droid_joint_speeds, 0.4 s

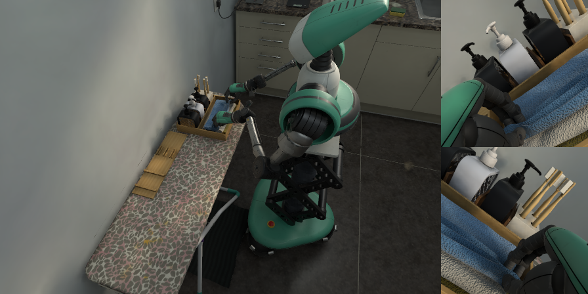R joints -5 64 -28 113 -8 -30 73, 453 -288 809, 33 6 -94, 94 5 33, 3, tips 18 42 122, 24 61 126, 7 59 126, -10 43 56, -22 42 51. L joints 24 9 -65 93 -30 -66 71, 456 -87 810, 35 -7 -94, -93 7 -35, 2, tips 17 -42 122, 23 -60 126, 6 -58 125, -10 -43 56, -22 -42 51. Torso joints 310. Base. Camera 77 931 1903, 23 -61 -76, -95 -30 -5

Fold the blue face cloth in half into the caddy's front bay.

[0.01, 0.04, -0.03, 0.02, -0.03, -0.01, 0.07, 1.00, -0.004, -0.043, 0.017, 0.003, 0.022, 0.006, 0.001, 0.021, 0.009, 0.000, -0.008, 0.016, -0.001, -0.002, 0.007, -0.01, 0.01, 0.00, 0.02, 0.00, -0.01, 0.00, 1.00, -0.004, 0.043, 0.019, 0.004, -0.024, 0.008, 0.000, -0.023, 0.009, 0.001, 0.008, 0.016, 0.001, 0.000, 0.003, -0.002, 0.000, 0.000, 0.000]
